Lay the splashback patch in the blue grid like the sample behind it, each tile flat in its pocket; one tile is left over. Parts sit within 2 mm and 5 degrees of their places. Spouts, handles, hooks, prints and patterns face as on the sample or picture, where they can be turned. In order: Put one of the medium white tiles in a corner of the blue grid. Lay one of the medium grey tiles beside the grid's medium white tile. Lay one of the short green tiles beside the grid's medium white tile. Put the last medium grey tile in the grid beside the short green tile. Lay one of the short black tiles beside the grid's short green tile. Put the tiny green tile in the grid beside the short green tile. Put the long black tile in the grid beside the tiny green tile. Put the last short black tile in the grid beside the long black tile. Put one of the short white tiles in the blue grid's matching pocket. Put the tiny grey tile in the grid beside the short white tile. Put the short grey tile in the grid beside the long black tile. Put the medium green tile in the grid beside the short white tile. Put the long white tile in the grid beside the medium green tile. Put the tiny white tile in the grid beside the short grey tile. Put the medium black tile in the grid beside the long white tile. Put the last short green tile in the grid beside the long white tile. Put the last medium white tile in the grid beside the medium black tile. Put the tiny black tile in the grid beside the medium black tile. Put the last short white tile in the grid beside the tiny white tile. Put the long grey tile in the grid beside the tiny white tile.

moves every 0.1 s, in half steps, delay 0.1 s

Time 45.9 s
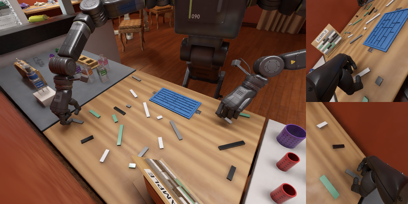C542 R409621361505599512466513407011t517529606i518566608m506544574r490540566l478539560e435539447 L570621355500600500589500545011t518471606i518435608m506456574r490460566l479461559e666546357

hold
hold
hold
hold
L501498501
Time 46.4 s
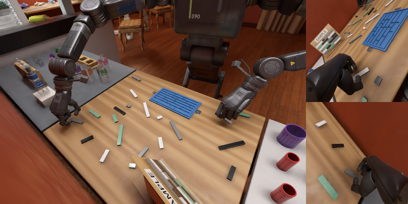C542 R409621360504599512466512407011t517529606i518566608m506544574r490540566l478539560e435539446 L570621355500600500589500545011t518471606i518435608m506456574r490460566l478461559e666546357

hold
L501496501
hold
R503498500
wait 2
L501510501
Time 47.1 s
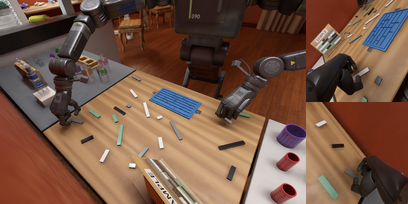C542 R410621360504599511466512407011t517529606i518566608m506544574r490540566l478539560e435539446 L570621355500600500589500545011t518471606i518435608m506456574r490460566l478461559e666546357

L501520501497500500500
L501522501
L500518500
L500514500
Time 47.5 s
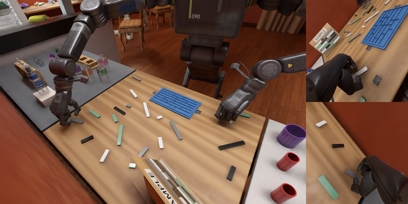C542 R410621360504599512466512407011t517529606i518566608m506544574r490540566l478539560e435539446 L570625355500600499589500545011t518471606i518435608m506456574r490460566l478461559e665548357

L501512501
L501508501
L501506501
L501504501
